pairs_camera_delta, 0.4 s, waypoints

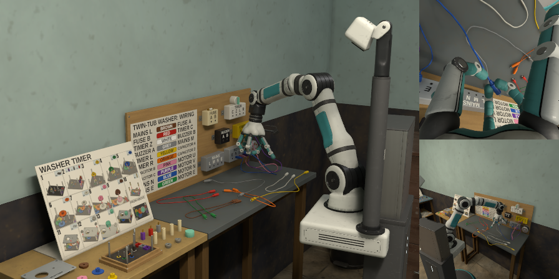R 181 67 2332, -14 98 13, -82 -4 -57, 20, tips 0 -17 133, 113 -37 129, 11 14 133, -11 14 133, -109 -35 133. Base. Camera 721, 0 -97 -22

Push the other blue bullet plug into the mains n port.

position x=-20 y=-16 z=+27 rotation rx=-3.5 ry=+29.2 rz=+17.8 grip=-15 thumb thumb_x=+0 thumb_y=+0 thumb_z=+0 index index_x=+0 index_y=+0 index_z=+0 middle middle_x=-9 middle_y=-1 middle_z=-3 ring ring_x=+8 ring_y=-2 ring_z=-4 little little_x=-4 little_y=-1 little_z=-4 | base forward=+0 left=+0 turn_left=+0.0
